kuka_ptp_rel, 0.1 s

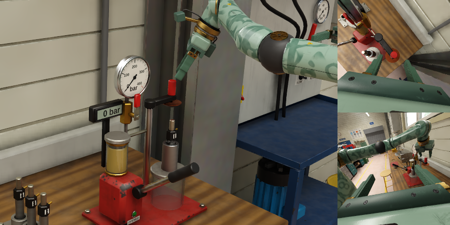R joints 34 31 -17 124 -99 71 -50, 392 -53 1312, 11 99 -7, 99 -11 2, 110. L joints 90 16 -71 48 87 -112 102, 674 251 1212, 34 29 -89, 63 -77 -1, 60. Torso joints 467. Camera -305 1375 1634, 63 -70 -34, -73 -68 6

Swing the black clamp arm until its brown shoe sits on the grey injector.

R: PTP_REL {A1 -0.03, A2 0.02, A3 0.03, A4 0.08, A5 0.00, A6 -0.01, A7 0.04}
L: PTP_REL {A1 -0.65, A2 -0.43, A3 -0.14, A4 -1.56, A5 -1.26, A6 2.03, A7 -1.53}
